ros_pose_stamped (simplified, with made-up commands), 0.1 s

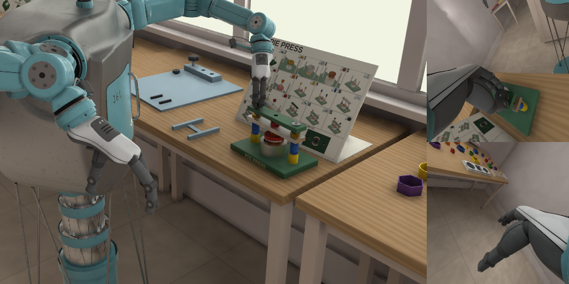R 271 -480 258, 0 0 -100, 96 -29 0, 96, tips 15 -12 123, 21 106 124, 4 106 125. L 473 231 154, 0 -3 -100, -15 99 -3, 23, tips 15 -26 124, 24 -65 125, 6 -64 126. Base. Camera 496 -1176 710, -10 89 -44, 99 11 1
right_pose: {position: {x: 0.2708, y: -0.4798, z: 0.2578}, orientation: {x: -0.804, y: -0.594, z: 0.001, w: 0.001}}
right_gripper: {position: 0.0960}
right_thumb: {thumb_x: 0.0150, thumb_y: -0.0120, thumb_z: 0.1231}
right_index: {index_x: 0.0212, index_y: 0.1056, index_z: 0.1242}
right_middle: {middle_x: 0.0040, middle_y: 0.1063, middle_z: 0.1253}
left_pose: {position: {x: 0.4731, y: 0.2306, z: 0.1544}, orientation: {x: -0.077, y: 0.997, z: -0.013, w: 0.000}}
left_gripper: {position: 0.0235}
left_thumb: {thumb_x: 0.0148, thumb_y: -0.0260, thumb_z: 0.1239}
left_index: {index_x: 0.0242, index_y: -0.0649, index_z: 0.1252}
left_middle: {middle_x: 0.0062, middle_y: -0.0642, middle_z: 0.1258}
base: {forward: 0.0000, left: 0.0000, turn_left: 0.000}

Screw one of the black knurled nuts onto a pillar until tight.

right_pose: {position: {x: 0.2704, y: -0.4790, z: 0.2580}, orientation: {x: -0.804, y: -0.594, z: 0.001, w: 0.001}}
left_pose: {position: {x: 0.4715, y: 0.2325, z: 0.1545}, orientation: {x: 0.160, y: 0.987, z: -0.015, w: -0.008}}
left_gripper: {position: 0.0085}
left_thumb: {thumb_x: 0.0152, thumb_y: -0.0374, thumb_z: 0.1211}
left_index: {index_x: 0.0225, index_y: -0.0556, index_z: 0.1229}
left_middle: {middle_x: 0.0059, middle_y: -0.0550, middle_z: 0.1226}
base: {forward: 0.0001, left: 0.0001, turn_left: 0.000}
